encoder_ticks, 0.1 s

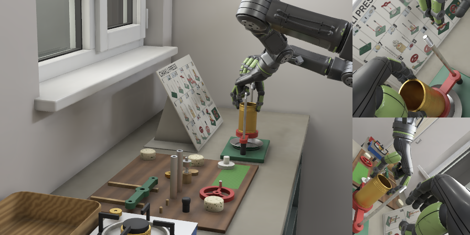R joints 53 27 -35 69 112 -78 -80, 549 -80 206, 11 58 -80, -15 81 57, 30, tips 15 25 124, 21 69 126, 4 69 125, -12 70 122, -28 72 109. L joints 109 22 -122 112 56 -64 103, 489 52 159, 1 0 -100, -100 0 -1, 51, tips 16 -13 124, 24 -79 125, 6 -79 125, -10 -43 56, -22 -42 51. Torso joints 407. Base. Camera -394 1657 588, 57 -78 -25, -80 -60 2
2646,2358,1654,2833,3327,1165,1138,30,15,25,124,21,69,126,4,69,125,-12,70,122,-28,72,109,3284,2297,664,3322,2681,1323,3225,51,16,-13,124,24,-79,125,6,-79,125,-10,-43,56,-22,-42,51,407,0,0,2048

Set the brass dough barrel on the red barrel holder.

2646,2358,1654,2834,3327,1165,1138,30,15,25,124,21,69,126,4,70,125,-12,70,122,-28,72,109,3310,2369,620,3319,2693,1566,2910,37,17,-39,119,23,-65,123,6,-66,122,-10,-42,56,-21,-42,51,407,0,0,2048
